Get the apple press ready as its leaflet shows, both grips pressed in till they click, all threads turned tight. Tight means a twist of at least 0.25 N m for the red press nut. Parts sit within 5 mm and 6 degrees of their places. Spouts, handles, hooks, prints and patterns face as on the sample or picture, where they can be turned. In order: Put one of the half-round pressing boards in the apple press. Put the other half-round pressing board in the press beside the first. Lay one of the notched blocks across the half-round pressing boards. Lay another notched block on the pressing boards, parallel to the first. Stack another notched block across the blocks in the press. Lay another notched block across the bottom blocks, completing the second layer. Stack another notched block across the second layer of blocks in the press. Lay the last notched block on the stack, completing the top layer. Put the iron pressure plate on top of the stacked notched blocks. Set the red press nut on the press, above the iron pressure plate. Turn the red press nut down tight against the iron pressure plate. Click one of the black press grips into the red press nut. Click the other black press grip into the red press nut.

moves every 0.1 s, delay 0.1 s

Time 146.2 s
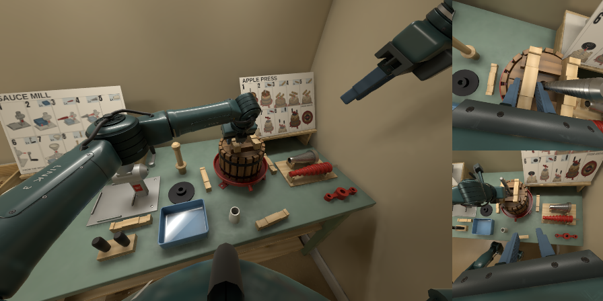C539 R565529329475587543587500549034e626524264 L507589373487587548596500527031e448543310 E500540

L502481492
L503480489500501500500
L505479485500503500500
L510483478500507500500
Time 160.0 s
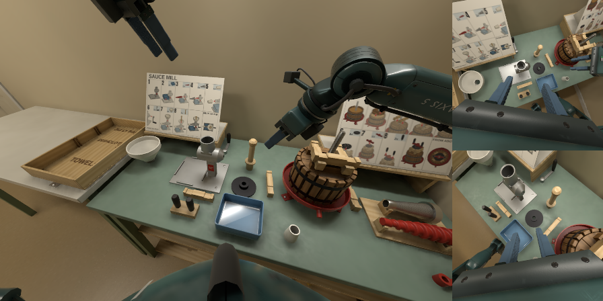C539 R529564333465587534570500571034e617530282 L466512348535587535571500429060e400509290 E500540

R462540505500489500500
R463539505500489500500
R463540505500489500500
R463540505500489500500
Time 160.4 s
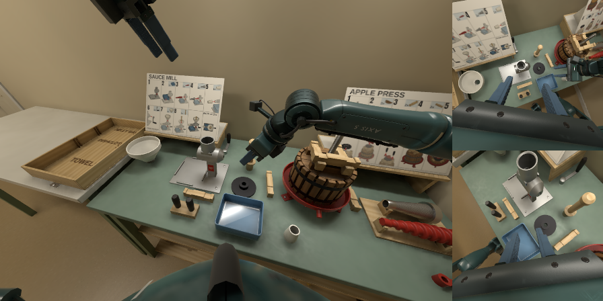C539 R513581335460587528557500582034e607537292 L466512348535587536571500429060e400509290 E500540

R463540505500489501500
R463541505500489501500
R463540505501489500500e468519516
R463540504501489500500e467518514
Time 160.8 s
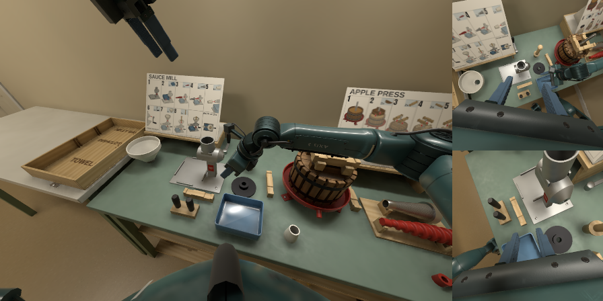C539 R499596337455587522545500589034e595546300 L466512348535587536571500429060e400509290 E500540

R464540505500489500500
R465540505500490500500
R468538505500493500500
R471535504500495501500
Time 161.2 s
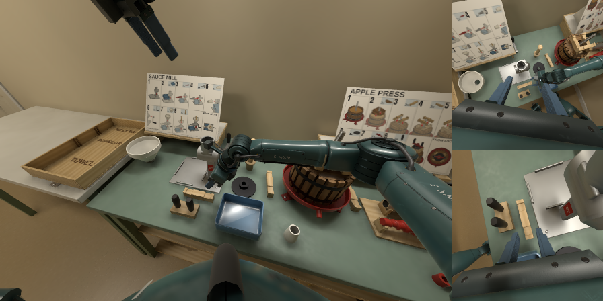C539 R482615339453587514529500596034e580554306 L466512348535587535571500429060e400509290 E500540

R479527504
R487519502501499500500
R494510501
hold
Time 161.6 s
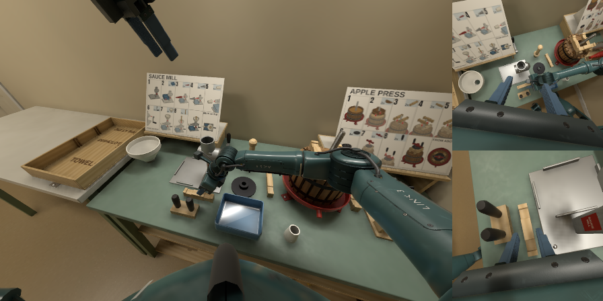C539 R474626340452587513525500597034e570562306 L466512348535587536571500429060e400509290 E500540

hold
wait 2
R499506500
R497513500500499500500
R497516500
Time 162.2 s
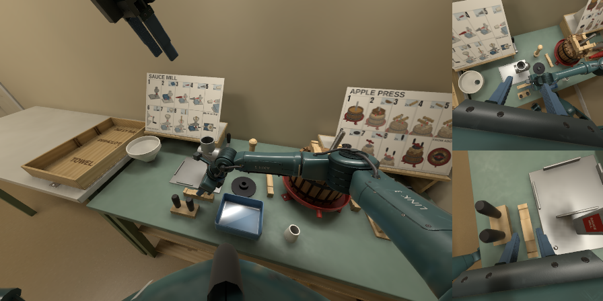C539 R473627340452587513526500597034e569562306 L466512348535587535571500429060e400509290 E500540

R498514500
R498513500
R497513500
R498512501
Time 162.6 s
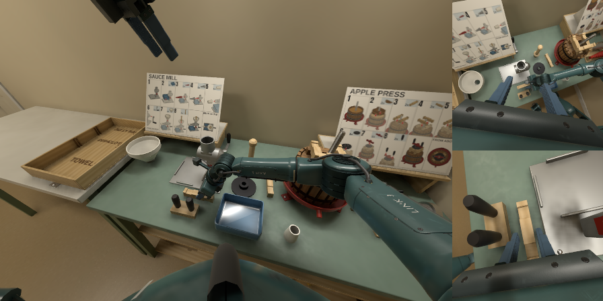C539 R472633340452587512525500597034e566566305 L466512348535587535571500429060e400509290 E500540

R499511500
hold
R499502500
hold
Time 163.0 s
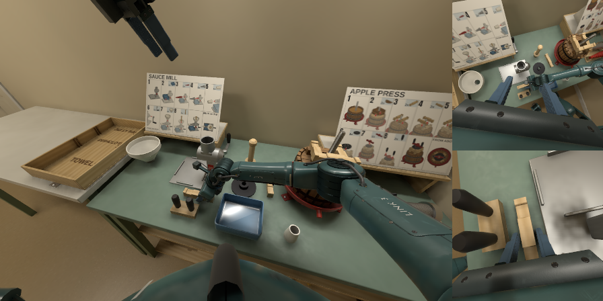C539 R471637340452587512525500597034e565568305 L466512348535587535571500429060e400509290 E500540

R500500500500500500465
hold
hold
hold
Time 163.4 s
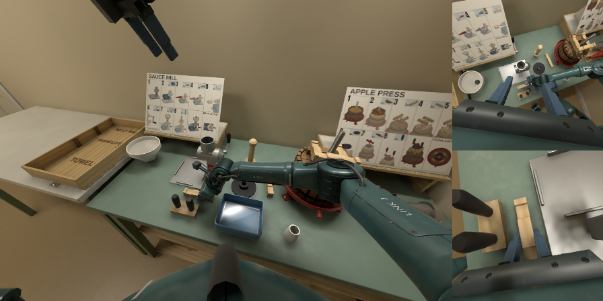C539 R471637340452587513525500597025e565568305 L466512348535587535571500429060e400509290 E500540

hold
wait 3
R500492500
R500482500
R500471501
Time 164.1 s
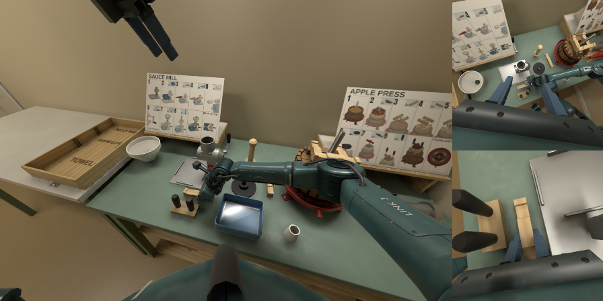C539 R471636340452587513525500597023e565568305 L466512348535587535571500429060e400509290 E500540

R502465501
R504457503
R506451504
R510447506e514470504
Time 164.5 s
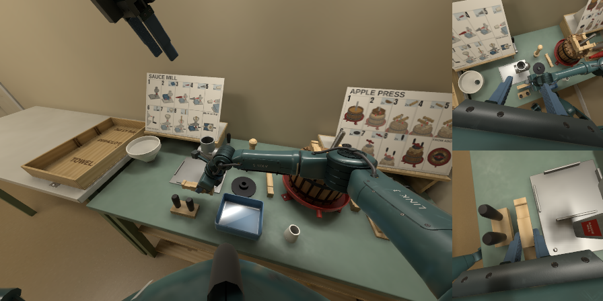C539 R472622341452587513525499597023e568560307 L466512348535587535571500429060e400509290 E500540

R514445507e514470503
R517446509e517472500
R519447511e515475499
R523449513e515477498
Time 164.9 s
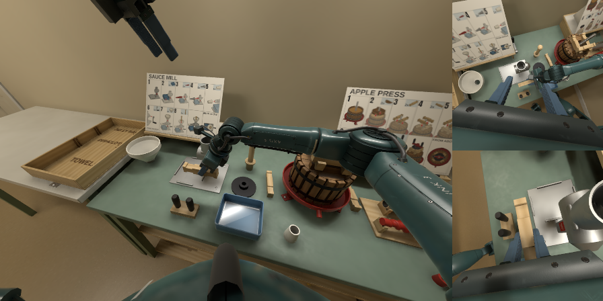C539 R478599344452587513525499597023e574548308 L466512348535587535571500429060e400509290 E500540

R526452514e517478497
R529454516e517479495 Le500501500
R532456517
R535460517
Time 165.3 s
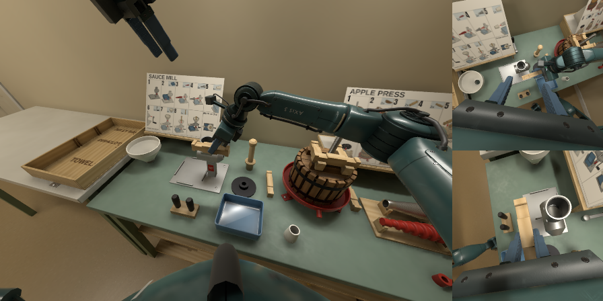C539 R487581349452587513525500597023e581539307 L466512348535587535571500429060e400509290 E500540

R538463518
R542467520
R545472520
R548478520
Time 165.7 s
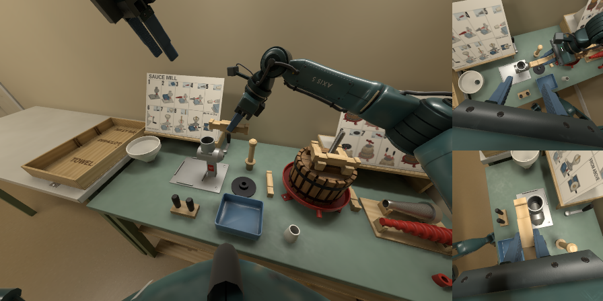C539 R505562358452587513525499597023e588533304 L466512348535587535571500429060e400509290 E500540

R550483520500501501500
R553490519
R554496516500500500500
R555503513
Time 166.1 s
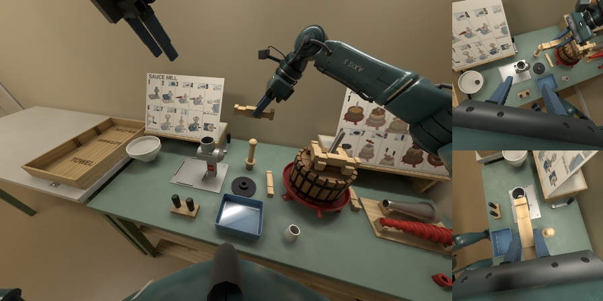C539 R523555365451586513525500597023e594531300 L466512348535587535571500429060e400509290 E500540

R555508511
R555513508
R554517504
R553521500
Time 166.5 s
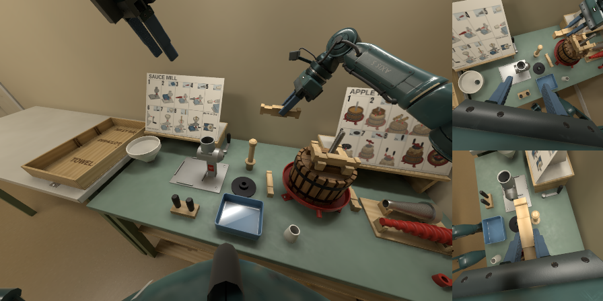C539 R546557371452587513525500597023e601533296 L466512348535587535571500429060e400509290 E500540

R553522496
R551524492
R548523488
R544522485
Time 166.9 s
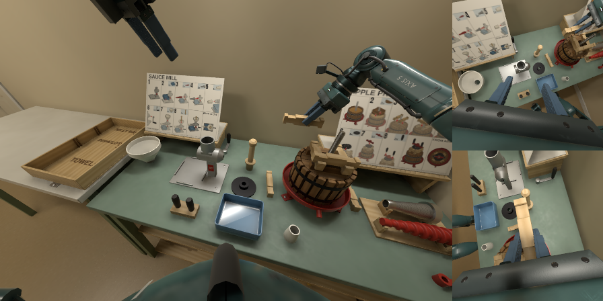C539 R571567370452587513525500597023e609538290 L466512348535587535571500429060e400509290 E500540

R538519484
R530515485e516503482
R523511487
R518508489
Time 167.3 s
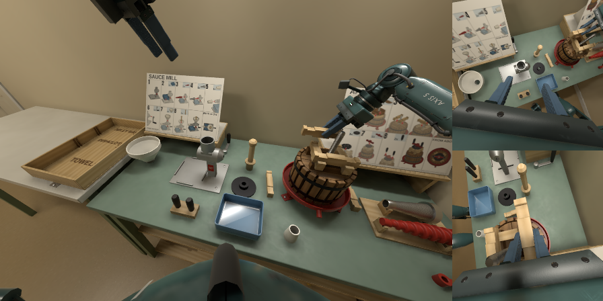C539 R588575363452587513525500597023e617541282 L466512348535587535571500429060e400509290 E500540

R515507491
R509504495
hold
hold
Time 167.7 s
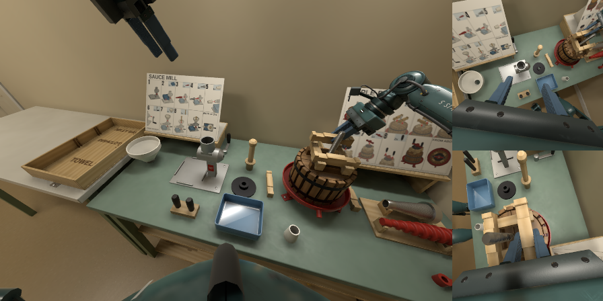C539 R594578360452587513525500597023e620542278 L466512348535587535571500429060e400509290 E500540

hold
R499502498500501500500
R498505495
R498506496
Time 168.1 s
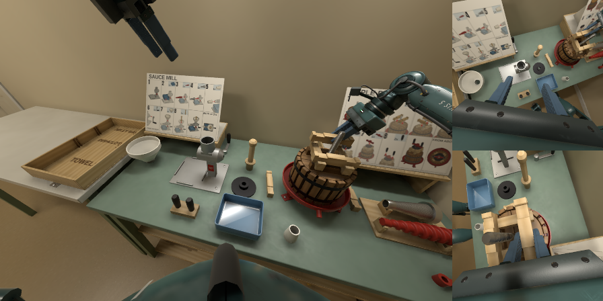C539 R594579359452587513525500597023e621542277 L466512348535587535571500429060e400509290 E500540

R499505498
R500507499
R500509500
R500510500
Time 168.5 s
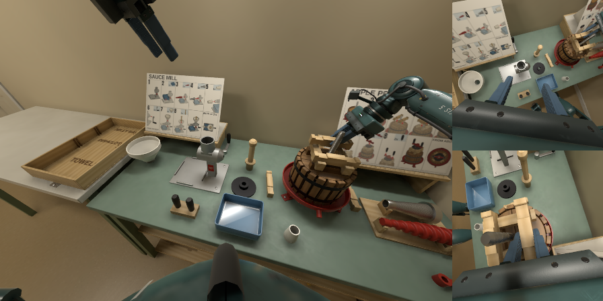C539 R594581358452587513526500597023e622543276 L466512348535587535571500429060e400509290 E500540

R500509500
R500506500
hold
hold
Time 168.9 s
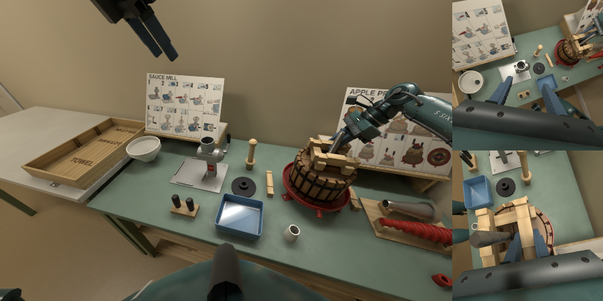C539 R594585358452587513526499597023e622544276 L466512348535587536571500429060e400509290 E500540

hold
R500502500500500501510
R500502500500500501508
hold
hold
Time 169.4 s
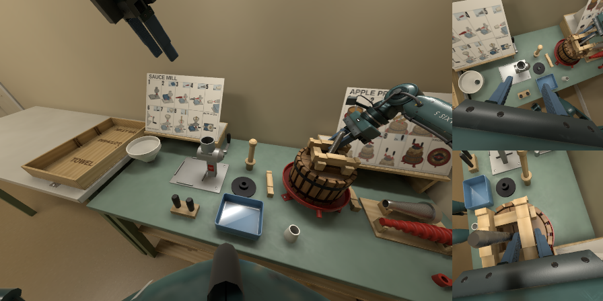C539 R594585358452586513526500597031e622545276 L466512348535587535571500429060e400509290 E500540

R501495499
R505489499
R508483498
R509480498
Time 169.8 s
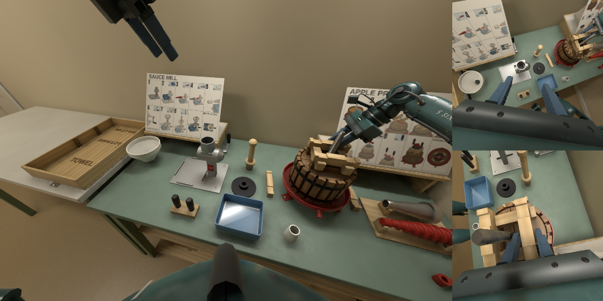C539 R594584358451586513526500597031e622544275 L466512348535587535571500429060e400509290 E500540

R501480502500501499500
R488481510500503499500
R475481518501508500504
R466480524501514500500
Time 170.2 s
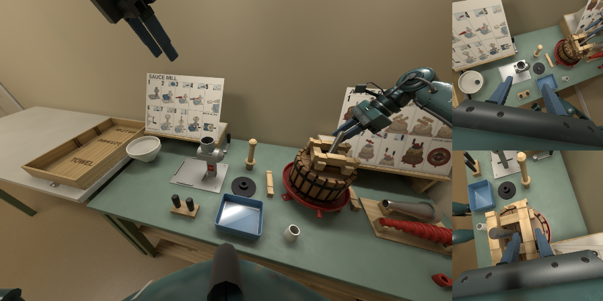C539 R594575359452587514528499596031e621541277 L466512348535587536571500429060e400509290 E500540

R459482525501520499500
R454487524501524499500
R453499518502526499500
R453513510502527499500e496499505
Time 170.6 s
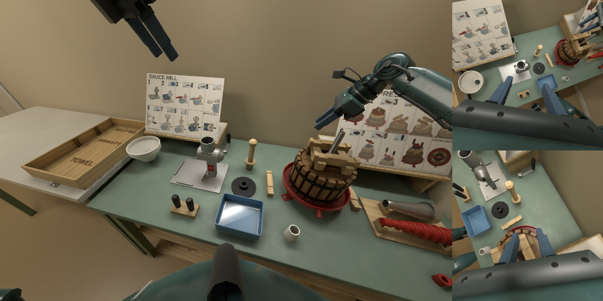C539 R578568369459587527552498585035e617538282 L466512348535587535571500429060e400509290 E500540

R458527501502528499500e498502503
R465535493501527499500e500504500
R471542487501528499500
R477544485501528499500
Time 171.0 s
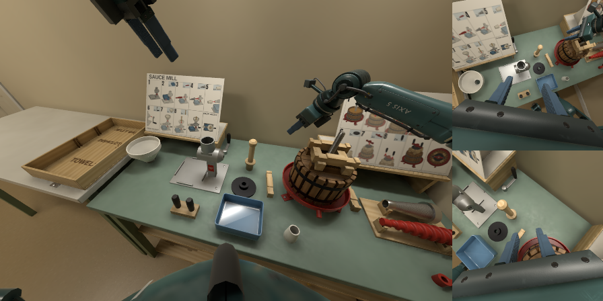C539 R560577370474587543580494559035e616539284 L466512348535587535571500429060e400509290 E500540

R481547483501527499500
R484548482501527498500
R487549481500528498500
R489549481500528499500
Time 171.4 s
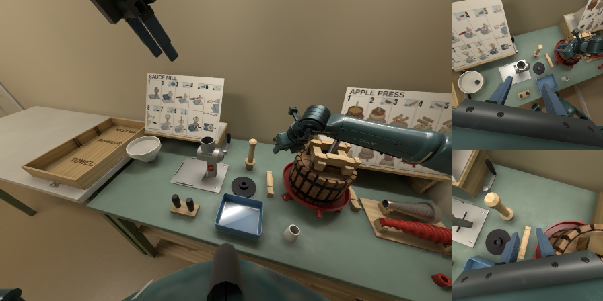C539 R551597363495586550597492524035e612545287 L466512348535587535571500429060e400509290 E500540

R491549482500525499500
R492546485500519499500
R494538489500512499500e486518507
R497530493500506499500e489512505
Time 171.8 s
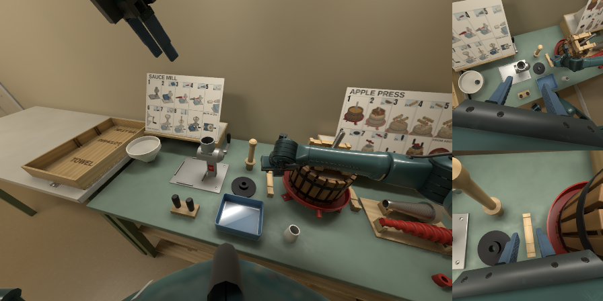C539 R547615356512586549599490492035e604555293 L466512348535587535571500429060e400509290 E500540

R499518497
R500507499500501500500
hold
hold
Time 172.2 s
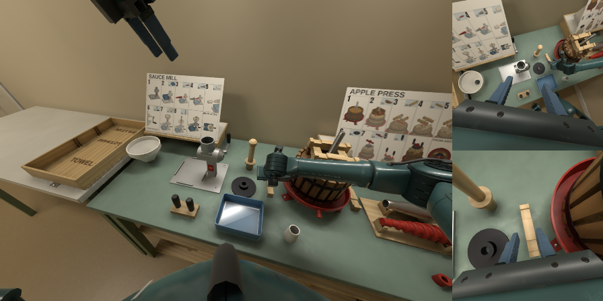C539 R546626354517586548598489484035e601559294 L466512348535587536571500429060e400509290 E500540

R502506501
R503511502500499500500
R504514502
R503513502
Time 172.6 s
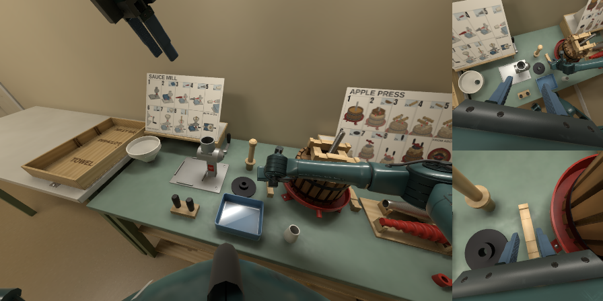C539 R547628354517586548598489484035e601560293 L466512348535587535571500429060e400509290 E500540

R502512501
R501511501
R500511502
R500511502
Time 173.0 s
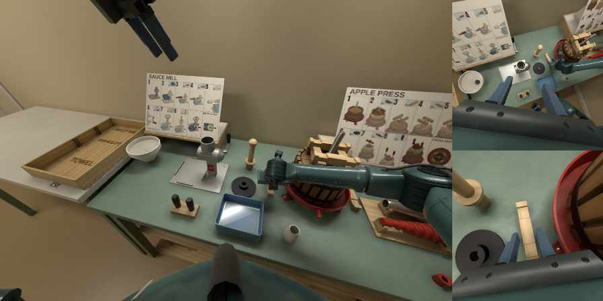C539 R548633355517586548598489484035e601562293 L466512348535587535571500429060e400509290 E500540

R500510502
R501509502
R500505501
hold
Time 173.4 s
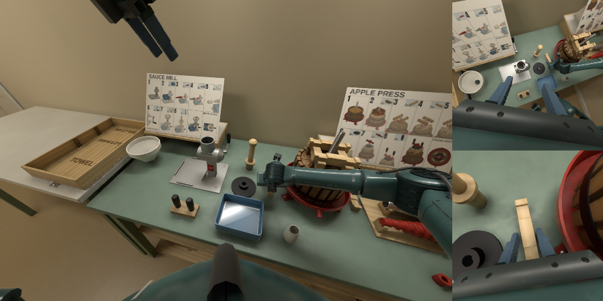C539 R548637356517586548598489484035e600564293 L466512348535587535571500429060e400509290 E500540

R500500500
R500500500500500500465
hold
hold
